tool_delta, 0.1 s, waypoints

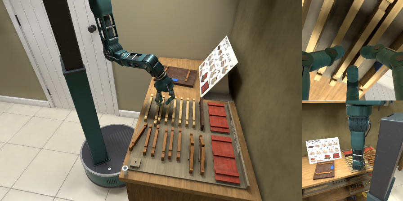R 64 631 783, 0 100 0, -98 0 18, 28, tips 0 -23 153, 19 11 152, -20 11 152. Base. Camera 704, 0 62 78, 100 0 0

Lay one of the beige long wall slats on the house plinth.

R501485502500500498501t500500500i500500500m500500500 B500500500
